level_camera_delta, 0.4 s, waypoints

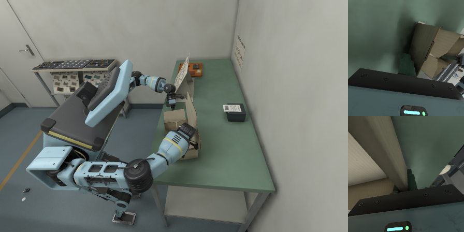R -67 772 553, -40 92 -7, 13 -2 -99, 9. L -64 778 918, 9 77 -63, 11 -63 -77, 0. Base. Camera 802, -5 64 76, 100 8 0

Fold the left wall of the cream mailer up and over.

R498513501496500503497 L504479479500500500500 B500500500
